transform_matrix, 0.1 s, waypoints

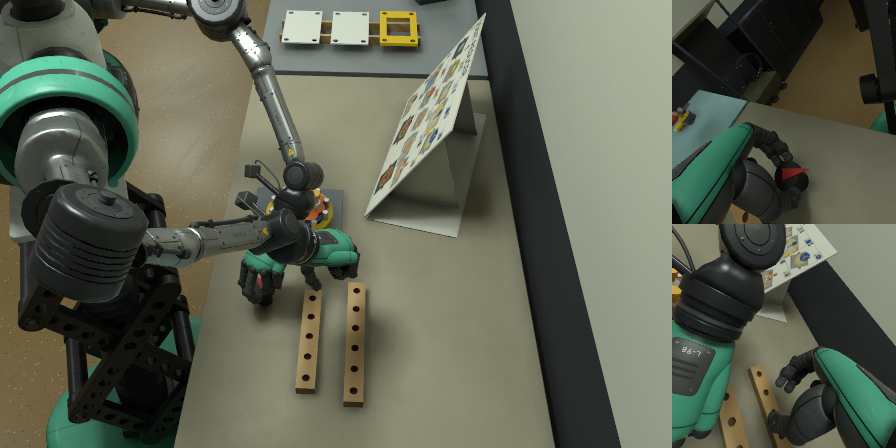R 359 -299 129, 3 1 -100, 94 35 3, 30, tips 15 24 124, 23 69 125, 6 70 125, -10 40 66, -22 39 60. L 263 -213 43, -3 -3 -100, 80 60 -4, 32, tips 15 -24 124, 24 -71 125, 6 -72 125, -10 -40 62, -21 -40 56. Base. Camera 141 -1041 1051, 21 67 -72, 95 -30 0
right matrix: -0.349 0.937 0.026 0.359 0.937 0.349 0.009 -0.299 -0.001 0.027 -1.000 0.129; gripper: 0.030; thumb: 0.015 0.024 0.124; index: 0.023 0.069 0.125; middle: 0.006 0.070 0.125; ring: -0.010 0.040 0.066; little: -0.022 0.039 0.060
left matrix: -0.606 0.795 -0.028 0.263 0.796 0.605 -0.028 -0.213 -0.005 -0.039 -0.999 0.043; gripper: 0.032; thumb: 0.015 -0.024 0.124; index: 0.024 -0.071 0.125; middle: 0.006 -0.072 0.125; ring: -0.010 -0.040 0.062; little: -0.021 -0.040 0.056
base: 0.000 0.000 0.000

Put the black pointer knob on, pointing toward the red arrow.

right matrix: -0.336 0.941 0.027 0.359 0.942 0.336 0.008 -0.299 -0.002 0.028 -1.000 0.129; thumb: 0.015 0.025 0.124; index: 0.024 0.068 0.125; middle: 0.006 0.068 0.125; ring: -0.010 0.040 0.065; little: -0.021 0.040 0.059
left matrix: -0.606 0.795 -0.027 0.263 0.796 0.605 -0.028 -0.213 -0.006 -0.038 -0.999 0.046; gripper: 0.018; thumb: 0.017 -0.044 0.118; index: 0.022 -0.060 0.123; middle: 0.006 -0.063 0.122; ring: -0.010 -0.040 0.059; little: -0.021 -0.039 0.055
